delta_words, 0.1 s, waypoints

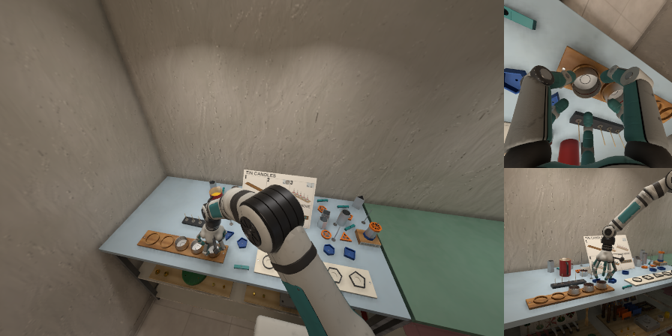R -191 782 442, -14 99 1, -81 -12 58, 72, tips 0 -44 147, 42 -13 146, 26 36 147, -26 36 146, -41 -13 146. Base. Camera 1709, 0 59 81, 100 0 0

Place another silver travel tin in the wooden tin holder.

R up 4 tipaway 0 open 1t500501500i500500500m500500500r500500500l500500500 B500500500
